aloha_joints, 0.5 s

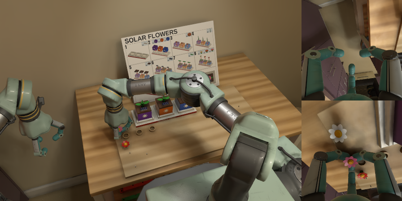R joints 95 -12 -103 59 -108 97 1, 514 141 16, -1 0 -100, -77 -64 1, 6, tips 0 -14 131, 8 5 131, -8 5 131. L joints 115 65 -103 104 -118 120 -74, 447 387 146, 0 -1 -100, 30 -95 1, 42, tips 0 29 133, 25 -14 133, -25 -14 133. Torso joints 328. Base. Camera -115 177 847, 66 -18 -73, -29 -96 -3
[2.013, 1.128, -1.796, 1.810, -2.059, 2.087, -1.298, 0.29, 0.000, 0.029, 0.133, 0.025, -0.014, 0.133, -0.025, -0.014, 0.133, 1.656, -0.214, -1.795, 1.037, -1.883, 1.686, 0.019, 0.04, 0.000, -0.014, 0.131, 0.008, 0.005, 0.131, -0.008, 0.005, 0.131, 0.328, 0.000, 0.000, 0.000]

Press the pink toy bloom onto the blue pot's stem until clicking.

[2.009, 1.129, -1.796, 1.812, -2.059, 2.083, -1.294, 0.29, 0.000, 0.029, 0.133, 0.026, -0.015, 0.133, -0.026, -0.015, 0.133, 1.784, -0.065, -1.739, 1.179, -1.863, 1.798, -0.141, 0.00, 0.000, -0.006, 0.126, -0.002, -0.002, 0.123, 0.001, -0.001, 0.123, 0.329, 0.000, 0.000, 0.000]
